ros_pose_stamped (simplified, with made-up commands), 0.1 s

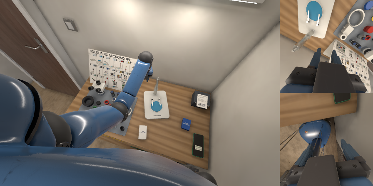R 136 -222 148, 5 0 -100, 0 -100 0, 94. L 610 154 237, 10 6 -99, -41 91 1, 36. Base. Camera 95 21 941, 49 15 -86, 30 -95 0
right_pose: {position: {x: 0.1362, y: -0.2215, z: 0.1476}, orientation: {x: -1.000, y: -0.001, z: -0.025, w: 0.000}}
right_gripper: {position: 0.0940}
left_pose: {position: {x: 0.6096, y: 0.1539, z: 0.2374}, orientation: {x: -0.209, y: 0.976, z: 0.017, w: 0.053}}
left_gripper: {position: 0.0365}
base: {forward: 0.0000, left: 0.0000, turn_left: 0.000}

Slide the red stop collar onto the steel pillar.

right_pose: {position: {x: 0.1362, y: -0.2220, z: 0.1475}, orientation: {x: -1.000, y: -0.001, z: -0.025, w: 0.000}}
left_pose: {position: {x: 0.5879, y: 0.1944, z: 0.2165}, orientation: {x: -0.225, y: 0.970, z: 0.030, w: 0.086}}
base: {forward: 0.0001, left: -0.0001, turn_left: 0.000}
